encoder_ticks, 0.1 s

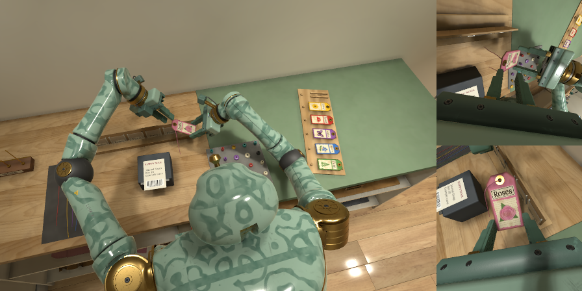R joints 67 15 -37 97 97 -103 14, 583 2 119, 21 66 -72, 95 -30 0, 49. L joints 109 27 -80 65 -93 107 -10, 604 89 195, -17 -55 -82, -25 -78 57, 23. Torso joints 204. Base. Camera 20 85 964, 48 -15 -86, -27 -96 2
2810,2221,1623,3149,3153,875,2212,49,3285,2351,1134,2790,987,3264,1936,23,204,0,0,2048

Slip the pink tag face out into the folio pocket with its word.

2772,2219,1659,3164,3135,925,2164,40,3238,2336,1169,2689,1049,3270,1846,23,204,0,0,2048
